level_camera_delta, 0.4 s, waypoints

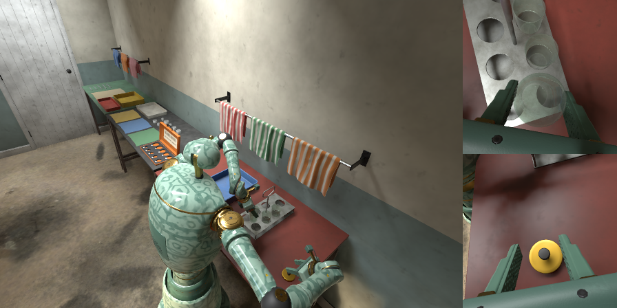R 297 995 605, -45 71 55, 78 0 63, 50. L 143 945 888, 48 87 10, 20 1 -98, 57. Base. Camera 1084, 1 55 84, 100 -2 0

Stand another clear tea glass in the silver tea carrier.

R500500500 L515507478500500499496 B500500500
